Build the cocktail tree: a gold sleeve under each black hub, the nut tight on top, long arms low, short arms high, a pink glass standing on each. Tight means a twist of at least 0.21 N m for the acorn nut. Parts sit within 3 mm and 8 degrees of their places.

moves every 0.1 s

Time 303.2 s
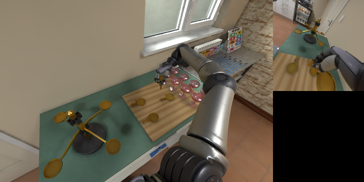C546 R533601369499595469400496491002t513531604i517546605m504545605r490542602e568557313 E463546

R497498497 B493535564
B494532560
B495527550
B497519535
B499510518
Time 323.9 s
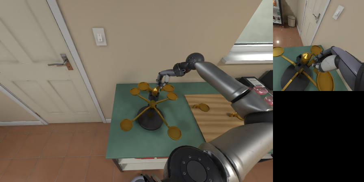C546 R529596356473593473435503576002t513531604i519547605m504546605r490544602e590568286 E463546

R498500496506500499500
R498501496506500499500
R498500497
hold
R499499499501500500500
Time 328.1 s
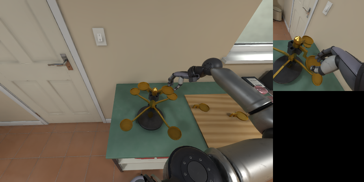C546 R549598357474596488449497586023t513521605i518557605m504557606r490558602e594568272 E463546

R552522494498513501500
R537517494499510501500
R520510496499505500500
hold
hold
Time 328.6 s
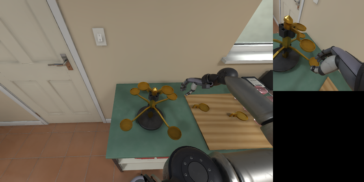C546 R565605355471595490461498592023t513521605i518557605m504557606r490558602e595569265 E463546

hold
R499499500
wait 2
B498498500
B493491500
B486480500
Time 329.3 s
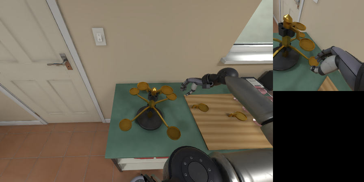C546 R566605355472595490461498592023t513521605i518557605m504557606r490558602e596569265 E463546

B479470500
B473461500
B469455500
B465450500
B463448500
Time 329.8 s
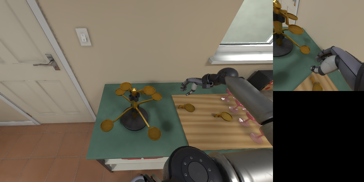C546 R565605355471595490461498592023t513521605i518557605m504557606r490558602e592569265 E463546

B463447500
B464449500
B467453500
B471459500
B477467500
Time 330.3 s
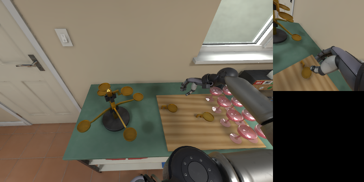C546 R564605355471595490461498592023t513521605i518557605m504557606r490558602e592569265 E463546

B483476500
B490486500
hold
hold
hold
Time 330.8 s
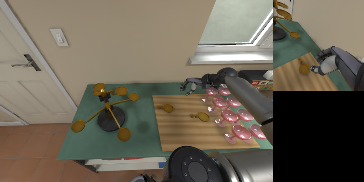C546 R565605355471595490461498592023t513521605i518557605m504557606r490558602e596569265 E463546

hold
hold
hold
hold
hold
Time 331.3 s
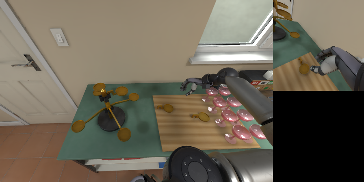C546 R565605355471595490461498592023t513521605i518557605m504557606r490558602e595569265 E463546

R509510499500502500500
R521523498499504500500
R536538496499507501500
R545548494499509501500
R552554493499510501500
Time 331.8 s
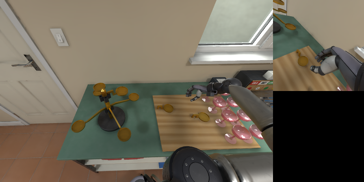C546 R578619354469595491469499595023t513521605i518557605m504557606r490558602e596572263 E463546

R555556493499511501500
R554556493499511501500
R551554493499510500500
R539545493499508500500
R525534495499505500500
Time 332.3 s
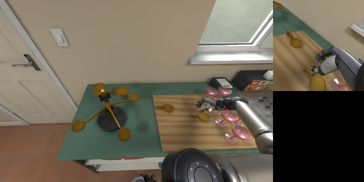C546 R600642351466594495483500599023t513521605i518557605m504557606r490558602e595581264 E463546

R511519497
R503508499500501499500
R500502499500501499500
Re499504498
R499499500
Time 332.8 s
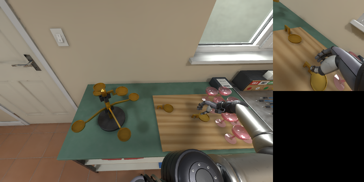C546 R602646350466594495485500599023t513521605i518557605m504557606r490558602e594584265 E463546

hold
hold
hold
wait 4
R494510500500499500500
R491522500500498500500
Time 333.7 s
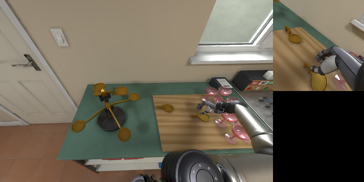C546 R601648350466594495485500599023t513521605i518557605m504557606r490558602e594585265 E463546

R489529499
R489527499
R492517499
hold
hold
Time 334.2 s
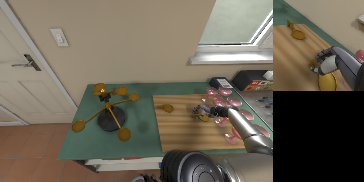C546 R598656350466594494484500599023t513521605i518557605m504557606r490558602e593589266 E463546

hold
Rt500505500i500496500m499495500r500496500
Rt500506500i500495500m499494500r500495500
Ri500495500m500494500
Rt500505500i500495500m500494500r500495500
Rt500505500i500495500m500494500r500495500
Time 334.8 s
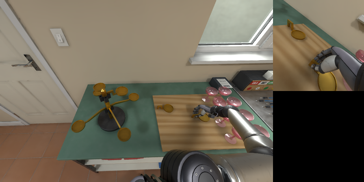C546 R598656350466594494484500599010t513528605i518551605m503549606r490551602e593589266 E463546

Rt500505500i500495500m500494499r500495500
Rt500505500i500494500m500494499r500495500
Rt500500499m500499499r500495500
Rt501512496i500494498m500496498r500493500
Rt502523490i499489495m501494497r500495500
